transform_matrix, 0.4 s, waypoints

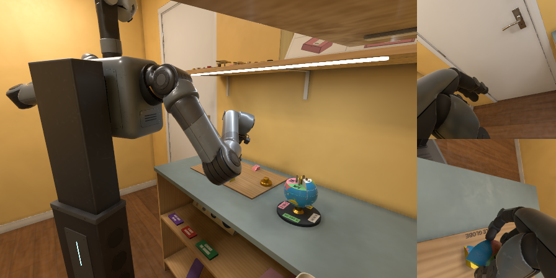R 422 -318 134, 39 -21 -90, -16 94 -29, 15, tips 14 31 124, 27 82 110, 6 44 74, -14 68 121. L 417 443 437, 0 -1 -100, -100 -1 0, 96, tips 17 13 122, 29 -106 123, 6 -107 125, -18 -107 121. Base. Camera -484 -598 495, 88 41 -25, 42 -91 -1
right matrix: -0.906 -0.160 0.393 0.422 -0.258 0.943 -0.211 -0.318 -0.336 -0.293 -0.895 0.134; gripper: 0.015; thumb: 0.014 0.031 0.124; index: 0.027 0.082 0.110; middle: 0.006 0.044 0.074; ring: -0.014 0.068 0.121
left matrix: 0.007 -1.000 -0.004 0.417 -1.000 -0.007 -0.012 0.443 0.012 0.004 -1.000 0.437; gripper: 0.096; thumb: 0.017 0.013 0.122; index: 0.029 -0.106 0.123; middle: 0.006 -0.107 0.125; ring: -0.018 -0.107 0.121
base: 0.000 0.000 0.000

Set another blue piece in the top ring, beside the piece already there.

right matrix: -0.916 -0.198 0.350 0.357 -0.280 0.939 -0.201 -0.453 -0.289 -0.282 -0.915 0.175; gripper: 0.012; thumb: 0.016 0.034 0.124; index: 0.027 0.079 0.109; ring: -0.015 0.068 0.121
left matrix: 0.008 -1.000 -0.004 0.417 -1.000 -0.008 -0.011 0.444 0.011 0.004 -1.000 0.437
